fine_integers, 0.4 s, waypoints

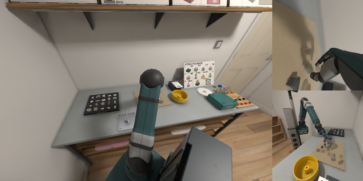R 299 -561 805, -27 -52 -81, 89 -46 0, 13, tips 15 27 124, 16 67 125, 7 43 74. Base. Head -51 39. Camera -6 107 1443, 49 -60 -63, -78 -63 0
29911,-56091,80533,23200,14157,-7570,1321,1523,2691,12427,1554,6713,12521,665,4311,7367,0,0,0,-8915,6805

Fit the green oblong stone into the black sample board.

29969,-56136,78653,23032,14169,-7627,1366,1534,2672,12429,1549,6695,12516,661,4310,7332,0,-1,0,-8897,6809
